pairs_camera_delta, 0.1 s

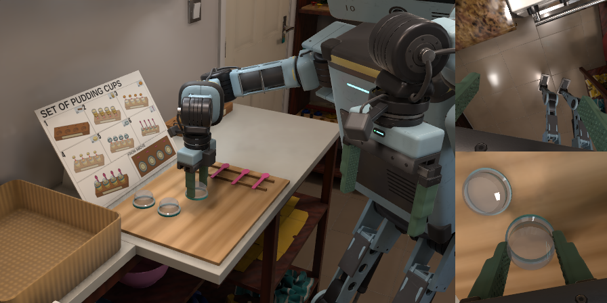R -78 93 1256, -2 90 43, 48 -37 80, 48. L 202 68 649, -2 90 43, -51 -38 77, 110. Base. Camera 1560, 2 -90 -43

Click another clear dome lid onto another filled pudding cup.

R: position x=+1 y=-28 z=+48 rotation rx=+0.2 ry=+0.1 rz=-0.2 grip=-1 | L: position x=+0 y=+0 z=+0 | base forward=+0 left=+0 turn_left=+0.0
